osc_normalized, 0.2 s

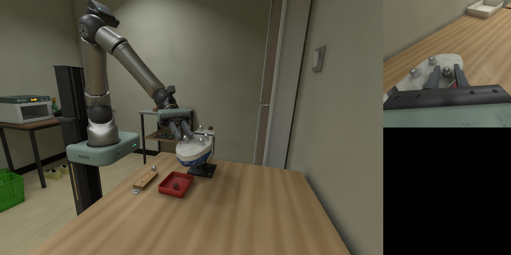R 559 -189 182, 63 -62 -47, -70 -71 0, 30. Base. Camera 742 -694 348, -29 92 -25, 95 30 1

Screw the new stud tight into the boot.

[0.001, -0.001, 0.003, 0.027, 0.078, 0.015, 0.45, 0.000, 0.000, 0.000]
